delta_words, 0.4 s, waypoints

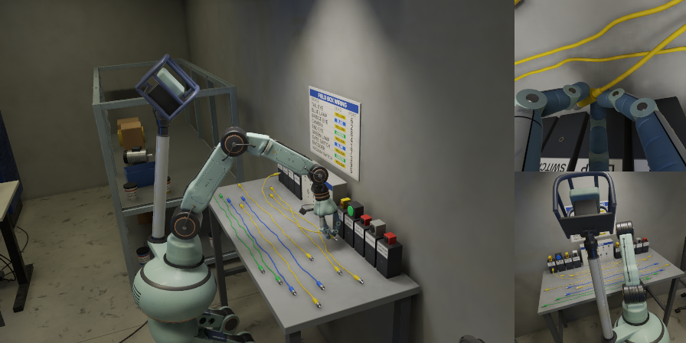R 234 884 1515, 17 97 -18, 57 5 82, 5, tips 0 -21 145, 2 3 145, -8 2 147. Base. Camera 937, -3 37 93, 100 7 0

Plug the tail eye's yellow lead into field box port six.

R left 58 up 22 away 60 ccw 16 open 16t500520490i474484476m532484473 B500500500
